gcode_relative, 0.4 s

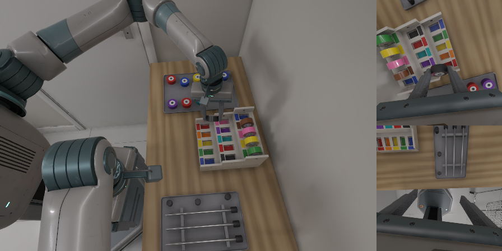R 442 -5 1061, 0 0 -100, 0 -100 0, 128. L 632 318 944, 10 -5 -99, -99 3 -10, 48. Base. Camera 600 -58 1556, -8 47 -88, 99 11 -3

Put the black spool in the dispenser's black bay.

T2 G91 G1 X40.8 Y-66.0 Z-5.4 A-15.7 B1.8 C3.9 S44.6
